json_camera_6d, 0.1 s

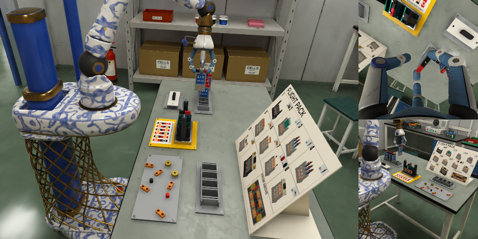R 96 -210 1180, -6 95 30, 6 -30 95, 44, tips 0 -26 144, 30 13 146, -28 12 146. Base. Camera 658, 4 -85 -53
{"arm": {"position": [0.096, -0.210, 1.180], "rotation": [-0.996, -0.072, 0.044, 0.063, -0.297, 0.953], "gripper": 0.044, "thumb": [0.000, -0.026, 0.144], "index": [0.030, 0.013, 0.146], "middle": [-0.028, 0.012, 0.146]}, "base": [0.000, 0.000, 0.000]}

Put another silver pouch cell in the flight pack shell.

{"arm": {"position": [0.075, -0.211, 1.130], "rotation": [-0.997, -0.074, 0.033, 0.054, -0.292, 0.955], "gripper": 0.029, "thumb": [0.000, -0.026, 0.144], "index": [0.018, 0.011, 0.143], "middle": [-0.018, 0.010, 0.142]}, "base": [0.000, 0.000, 0.000]}
